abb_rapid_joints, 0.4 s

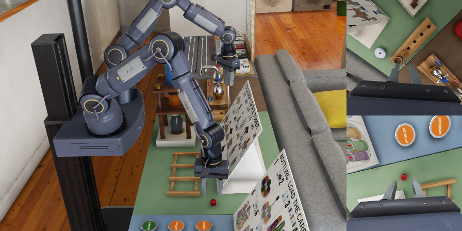R joints 0 54 -38 93 22 33 58, 466 -378 56, 0 0 -100, -99 14 0, 41. L joints -1 43 -6 80 -19 57 -136, 552 254 193, 0 0 -100, -60 80 1, 26. Torso joints 586. Base. Camera 474 -1479 933, -10 88 -46, 99 7 -7
T_ROB_R: MoveAbsJ [0.3,54.0,-37.7,93.2,21.5,32.6,58.1], vmax, fine, tool0;
T_ROB_R: g_MoveTo 41.0;
T_ROB_L: MoveAbsJ [-0.8,43.2,-6.4,80.5,-19.1,56.7,-136.3], vmax, fine, tool0;
T_ROB_L: g_MoveTo 25.9;
Set_torso [586.0];
Set_base [0.0,0.0,0.0];

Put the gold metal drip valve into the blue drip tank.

T_ROB_L: MoveAbsJ [0.4,46.4,-6.5,81.0,-19.6,52.8,-135.8], vmax, fine, tool0;
Set_base [0.0,0.2,0.0];
